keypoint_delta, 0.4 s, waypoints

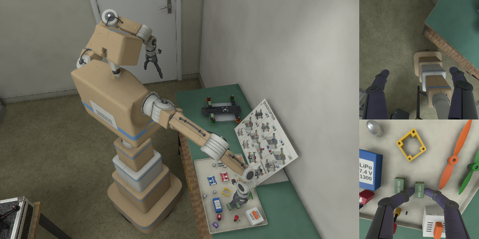R 292 1270 509, 0 100 0, 93 0 38, 19, tips 0 -17 146, 0 18 147. L -191 1013 1313, 0 100 0, 77 0 -63, 126, tips 0 75 146, 0 -74 147. Base. Camera 1293, -1 75 66, 100 1 0

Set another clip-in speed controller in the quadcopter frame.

R500501500518499507484499494t500509496i500488496 L500500500 B500500500
